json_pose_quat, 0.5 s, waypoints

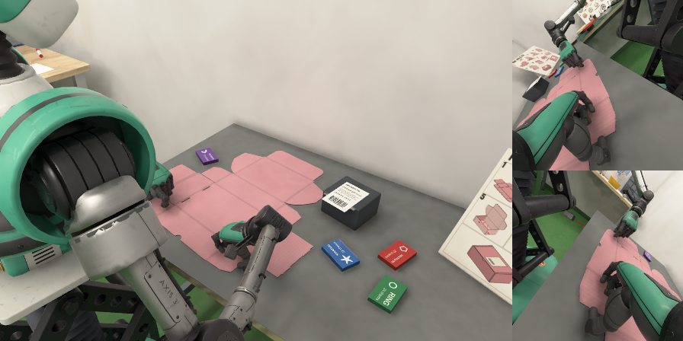R 331 -141 780, -1 8 -100, 1 100 8, 32, tips 16 14 108, 16 78 108, 6 43 74, -10 40 66, -21 39 60. L 336 175 780, -1 -10 -99, 0 99 -10, 32, tips 17 -14 107, 16 -78 107, 6 -44 74, -10 -40 66, -22 -39 59. Base. Camera -119 -643 1510, 61 56 -56, 68 -73 0
{"right": {"position": [0.331, -0.141, 0.780], "rotation": [0.004, -0.006, -0.999, -0.039], "gripper": 0.032, "thumb": [0.016, 0.014, 0.108], "index": [0.016, 0.078, 0.108], "middle": [0.006, 0.043, 0.074], "ring": [-0.010, 0.040, 0.066], "little": [-0.021, 0.039, 0.060]}, "left": {"position": [0.336, 0.175, 0.780], "rotation": [0.005, -0.001, -0.999, 0.051], "gripper": 0.032, "thumb": [0.017, -0.014, 0.107], "index": [0.016, -0.078, 0.107], "middle": [0.006, -0.044, 0.074], "ring": [-0.010, -0.040, 0.066], "little": [-0.022, -0.039, 0.059]}, "base": [0.000, 0.000, 0.000]}

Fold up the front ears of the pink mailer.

{"right": {"position": [0.330, -0.136, 0.790], "rotation": [0.005, -0.005, -1.000, 0.018], "gripper": 0.018, "thumb": [0.016, 0.017, 0.106], "index": [0.015, 0.078, 0.108], "ring": [-0.010, 0.040, 0.065], "little": [-0.021, 0.039, 0.059]}, "left": {"position": [0.335, 0.169, 0.789], "rotation": [0.005, -0.005, -1.000, -0.007], "gripper": 0.018, "thumb": [0.016, -0.017, 0.106], "middle": [0.006, -0.043, 0.074], "ring": [-0.010, -0.040, 0.065], "little": [-0.021, -0.039, 0.059]}}
